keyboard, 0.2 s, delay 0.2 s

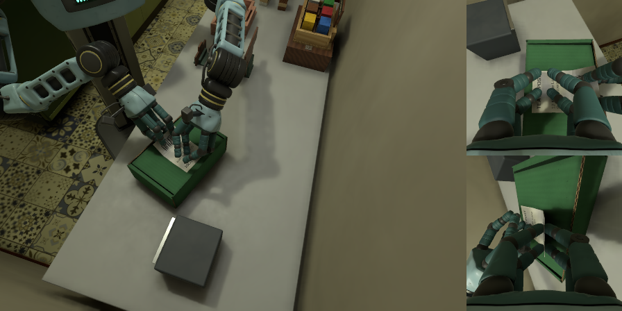R -132 553 364, 59 69 -42, -56 72 40, 0, tips 19 -7 131, 19 6 131, -19 7 130, -19 -7 131. L -72 551 313, -39 74 -54, -81 1 59, 8, tips 19 12 131, 19 -12 131, -19 -11 131, -19 12 131. Base. Camera 653, 6 87 49, 100 -7 0

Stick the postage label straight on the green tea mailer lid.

R> r2 w1 q3 z11 thumb 0 -6 0 index 0 7 0 middle 0 6 0 ring 0 -6 0 L> d1 f1
